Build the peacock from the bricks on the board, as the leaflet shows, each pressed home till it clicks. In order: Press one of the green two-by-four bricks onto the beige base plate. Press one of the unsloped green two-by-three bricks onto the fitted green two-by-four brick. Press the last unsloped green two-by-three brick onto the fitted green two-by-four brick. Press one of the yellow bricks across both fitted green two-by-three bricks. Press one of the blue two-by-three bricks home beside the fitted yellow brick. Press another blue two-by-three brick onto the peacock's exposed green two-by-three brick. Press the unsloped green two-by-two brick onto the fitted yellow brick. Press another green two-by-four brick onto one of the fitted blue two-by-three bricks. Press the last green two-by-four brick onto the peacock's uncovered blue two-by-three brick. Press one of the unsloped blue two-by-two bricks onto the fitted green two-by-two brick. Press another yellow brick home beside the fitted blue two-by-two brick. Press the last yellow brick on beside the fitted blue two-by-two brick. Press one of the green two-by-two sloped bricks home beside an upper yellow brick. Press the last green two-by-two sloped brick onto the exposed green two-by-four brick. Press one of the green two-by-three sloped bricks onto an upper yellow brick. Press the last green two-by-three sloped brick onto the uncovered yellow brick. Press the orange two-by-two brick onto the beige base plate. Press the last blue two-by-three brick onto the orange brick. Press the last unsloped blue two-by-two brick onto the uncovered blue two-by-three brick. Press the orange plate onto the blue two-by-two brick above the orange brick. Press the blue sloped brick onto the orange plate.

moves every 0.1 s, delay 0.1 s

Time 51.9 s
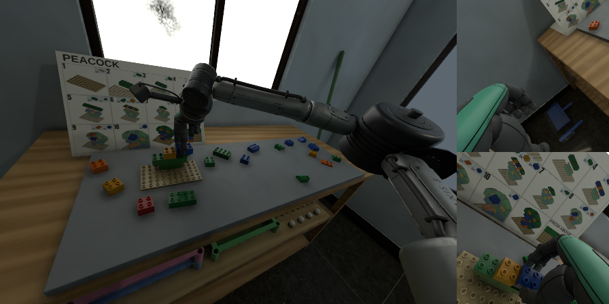C532 R478561345499600500463500593025t515524624i525565626m506566625r490543556l478542551e571516305 L382529226500600500538500407053t515487625i521419625m504419626r488418622l473416609e399539144 E472512

R501503500
R501503500
R500504500
R500506500500500499500t504526492i497485495
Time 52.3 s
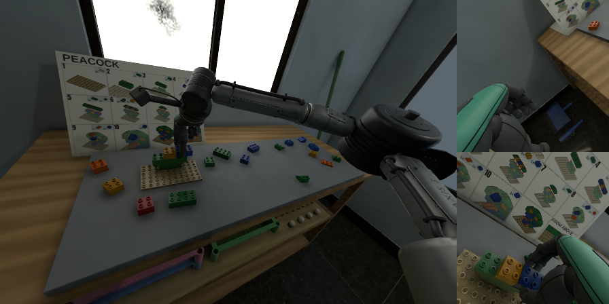C532 R478562345499600500463500593025t515524624i525564626m506566625r490543556l478542551e571516306 L382529226500600500538500407053t515487625i521419625m504419626r488418622l473416609e399539144 E472512

R500508499
R500510499499500499500
R500509500
hold
